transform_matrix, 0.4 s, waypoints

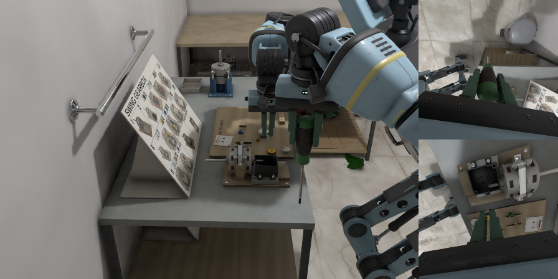R 465 0 120, -1 -1 -100, 100 -6 -1, 8. L 437 347 301, -1 1 -100, 96 -26 -1, 33. Base. Camera 596 1053 721, 3 -86 -51, -100 -1 -3
right matrix: 0.059 0.998 -0.007 0.465 0.998 -0.059 -0.010 0.000 -0.010 -0.006 -1.000 0.120; gripper: 0.008
left matrix: 0.264 0.964 -0.013 0.437 0.965 -0.264 0.006 0.347 0.002 -0.014 -1.000 0.301; gripper: 0.033
base: 0.000 0.000 0.000

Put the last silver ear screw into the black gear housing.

right matrix: 0.076 0.997 0.001 0.471 0.997 -0.076 -0.002 0.016 -0.002 0.001 -1.000 0.076; gripper: 0.000
left matrix: 0.259 0.966 -0.011 0.438 0.966 -0.259 -0.005 0.347 -0.008 -0.009 -1.000 0.301; gripper: 0.000
